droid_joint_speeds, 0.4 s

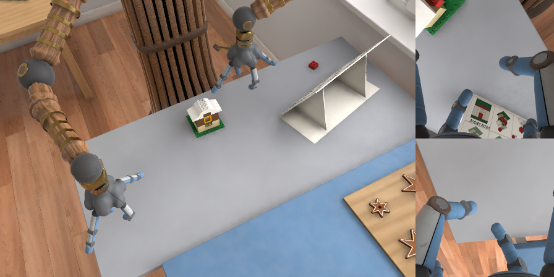R joints 62 61 -83 77 60 -90 -24, 718 -508 124, 0 0 -100, 79 61 0, 41, tips 0 -31 179, 144 0 159, 0 30 178, -146 0 158. L joints 41 89 -125 136 62 -67 105, 410 133 150, 0 -1 -100, -100 -7 0, 73, tips 0 46 178, 142 0 161, 0 -46 179, -140 0 163. Torso joints 425. Base. Camera 1342 -357 1197, -56 18 -81, 42 90 -9

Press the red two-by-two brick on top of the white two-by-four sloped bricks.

[0.00, 0.00, 0.00, 0.00, 0.00, 0.00, 0.00, 0.79, 0.000, 0.000, 0.000, 0.000, 0.000, 0.000, 0.000, 0.000, 0.000, 0.000, 0.000, 0.000, 0.56, 0.13, -0.32, 0.05, -0.22, 0.27, -0.29, 0.63, 0.000, 0.000, 0.000, -0.003, 0.000, 0.002, 0.000, 0.000, 0.000, 0.000, 0.000, 0.000, -0.004, 0.000, 0.000, 0.000]
